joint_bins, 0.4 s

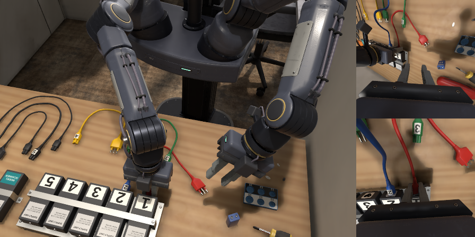R joints -24 91 27 31 -52 70 35, 613 149 36, 13 2 -99, -20 98 0, 15. L joints 28 34 10 86 7 45 -13, 555 306 154, 30 -41 -86, -17 87 -47, 31. Torso joints 538. Camera 865 348 739, -57 -26 -78, -42 91 0

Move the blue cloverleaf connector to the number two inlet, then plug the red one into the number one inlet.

131 118 126 151 127 120 139 1 128 126 128 130 128 127 128 72 128
